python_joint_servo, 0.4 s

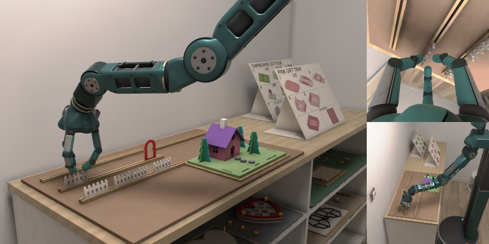R joints -19 36 51 -19 -47 -143, 626 175 871, 7 10 -99, -99 13 -5, 24, tips 0 -20 152, 18 10 152, -17 10 152. Torso joints 766. Base. Camera -107 744 1193, 56 -80 -23, -82 -57 -1
arm.servo_j([-0.339, 0.628, 0.895, -0.332, -0.825, -2.494])
arm.gripper.move(0.024)
arm.move_thumb(0.000, -0.020, 0.152)
arm.move_index(0.018, 0.010, 0.152)
arm.move_middle(-0.017, 0.010, 0.152)
torso.move(0.766)
base.move(0.000, 0.000, 0.000)

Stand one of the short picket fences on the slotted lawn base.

arm.servo_j([-0.337, 0.656, 0.753, -0.364, -0.716, -2.451])
arm.gripper.move(0.022)
arm.move_thumb(0.000, -0.019, 0.153)
arm.move_index(0.017, 0.010, 0.152)
arm.move_middle(-0.016, 0.009, 0.152)
